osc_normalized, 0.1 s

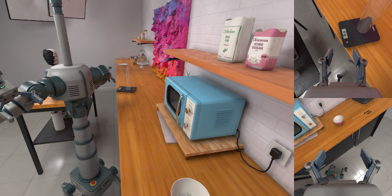R 301 -364 372, 78 26 -56, 20 -96 -18, 96. L -243 583 144, -11 65 -75, 99 17 -1, 58. Base. Camera 906 -536 633, -48 78 -40, 85 53 1

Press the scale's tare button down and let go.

[0.000, 0.000, 0.000, 0.000, 0.000, 0.000, -1.00, -0.001, -0.004, 0.001, 0.000, 0.000, 0.000, -0.20, 0.000, 0.000, 0.000]
